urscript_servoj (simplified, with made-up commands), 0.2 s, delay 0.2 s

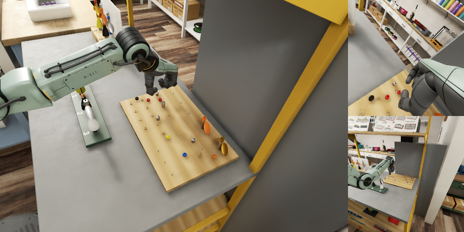R joints 10 33 70 14 -68 -22, 785 -63 67, 1 1 -100, 98 18 1, 9, tips 22 36 129, 24 77 131, 8 52 90, -14 49 79. Torso joints 720. Base. Camera 408 -552 570, 48 51 -72, 77 -64 6
servoj([0.1786, 0.5751, 1.2262, 0.2398, -1.1869, -0.3801])
rq_move(234)
set_thumb([0.022, 0.036, 0.129])
set_index([0.024, 0.077, 0.131])
set_middle([0.008, 0.052, 0.090])
set_ring([-0.014, 0.049, 0.079])
set_torso([0.720])
set_base([0.000, 0.000, 0.0000])

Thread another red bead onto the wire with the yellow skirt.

servoj([0.1820, 0.5816, 1.1394, 0.2531, -1.1012, -0.4148])
set_index([0.023, 0.077, 0.130])
set_base([0.000, 0.000, -0.0005])
